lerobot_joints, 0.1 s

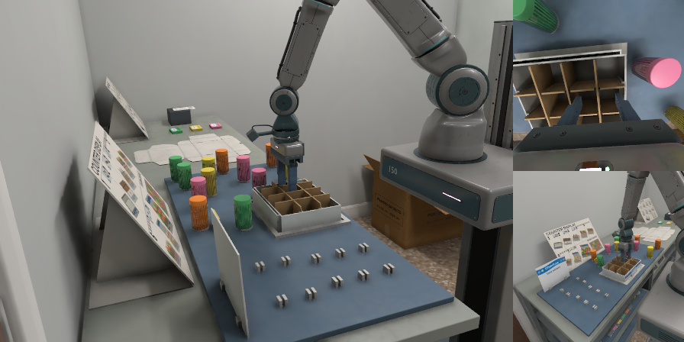R joints 27 33 1 126 0 21 -24, 419 -178 72, 0 0 -100, -3 -100 0, 62. Torso joints 612. Camera 827 777 467, -30 -90 -32, -94 34 -5
{"j1.pos": 27.0, "j2.pos": 33.4, "j3.pos": 0.6, "j4.pos": 125.8, "j5.pos": -0.5, "j6.pos": 21.0, "j7.pos": -24.5, "grip.pos": 56, "t1.pos": 612.5}

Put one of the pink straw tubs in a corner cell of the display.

{"j1.pos": 27.1, "j2.pos": 28.8, "j3.pos": 0.1, "j4.pos": 124.7, "j5.pos": 0.3, "j6.pos": 26.7, "j7.pos": -23.2, "grip.pos": 56, "t1.pos": 612.5}
